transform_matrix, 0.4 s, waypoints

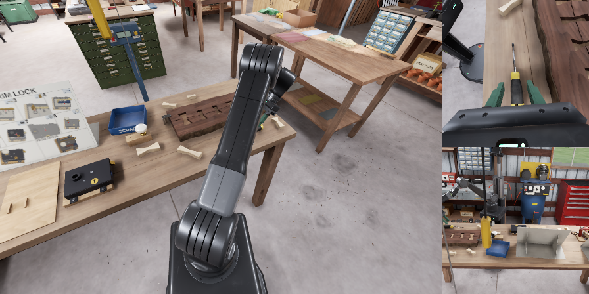R 583 -265 71, -19 54 -82, 95 32 -1, 48. Base. Camera -88 -13 663, 66 -8 -74, -13 -99 0
matrix: -0.259 0.946 -0.194 0.583 0.776 0.323 0.542 -0.265 0.575 -0.010 -0.818 0.071; gripper: 0.048
base: 0.000 0.000 0.000

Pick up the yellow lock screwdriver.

matrix: -0.275 0.942 -0.190 0.584 0.771 0.335 0.542 -0.267 0.575 0.002 -0.818 0.060
